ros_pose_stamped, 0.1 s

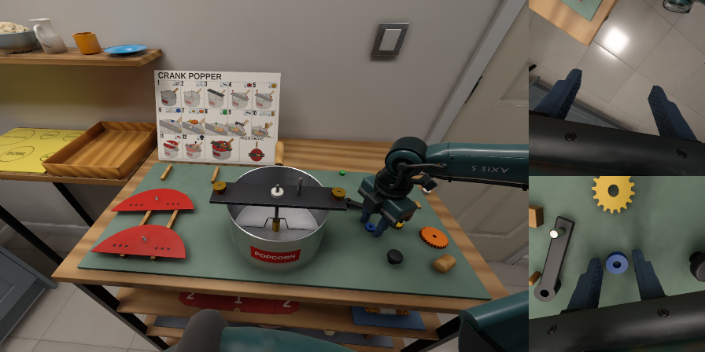R 376 -355 863, 0 0 -100, -99 -14 0, 35. L 364 360 1032, 0 -1 -100, -100 -8 0, 78. Base. Head -13 41. Camera 112 -19 1310, 74 -17 -65, -23 -97 0
right_pose: {position: {x: 0.3764, y: -0.3545, z: 0.8629}, orientation: {x: 0.755, y: -0.655, z: -0.001, w: 0.002}}
right_gripper: {position: 0.0350}
left_pose: {position: {x: 0.3643, y: 0.3602, z: 1.0323}, orientation: {x: 0.736, y: -0.677, z: 0.004, w: 0.001}}
left_gripper: {position: 0.0777}
base: {forward: 0.0000, left: 0.0000, turn_left: 0.000}
head: {pan: -0.229, tilt: 0.708}

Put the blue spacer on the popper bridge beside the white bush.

right_pose: {position: {x: 0.3764, y: -0.3546, z: 0.8629}, orientation: {x: 0.755, y: -0.655, z: -0.001, w: 0.002}}
right_gripper: {position: 0.0000}
left_pose: {position: {x: 0.3643, y: 0.3601, z: 1.0318}, orientation: {x: 0.736, y: -0.677, z: 0.004, w: 0.002}}
base: {forward: 0.0001, left: 0.0001, turn_left: 0.000}
head: {pan: -0.227, tilt: 0.708}
